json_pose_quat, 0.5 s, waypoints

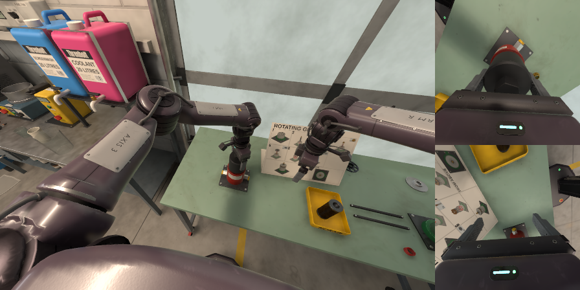R 537 -225 1102, 0 0 -100, -96 28 0, 110. L 567 26 1030, 0 -1 -100, 83 56 0, 86. Base. Camera 134 17 1611, 65 17 -74, 25 -97 0
{"right": {"position": [0.537, -0.225, 1.102], "rotation": [0.002, -0.600, 0.800, 0.001], "gripper": 0.110}, "left": {"position": [0.567, 0.026, 1.030], "rotation": [0.002, 0.470, 0.883, -0.002], "gripper": 0.086}, "base": [0.000, 0.000, 0.000]}

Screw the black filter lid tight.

{"right": {"position": [0.537, -0.224, 1.103]}, "left": {"position": [0.568, 0.027, 1.029], "rotation": [0.002, 0.882, 0.471, 0.001], "gripper": 0.076}}
